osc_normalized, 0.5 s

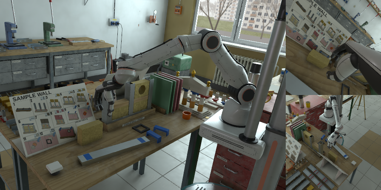R 605 484 190, 0 -1 -100, 99 -11 0, 62, tips 21 25 176, 34 108 178, 9 108 178, -14 57 94, -30 55 85. Base. Camera -251 1315 759, 55 -75 -36, -78 -62 9

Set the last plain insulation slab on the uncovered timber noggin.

[0.282, 0.300, -0.278, -0.005, 0.005, -0.001, 0.09, 0.000, 0.000, 0.000, 0.000, 0.000, 0.000, 0.000, 0.000, 0.000, 0.000, 0.000, 0.000, 0.000, 0.000, 0.000, 0.000, 0.000, 0.000]
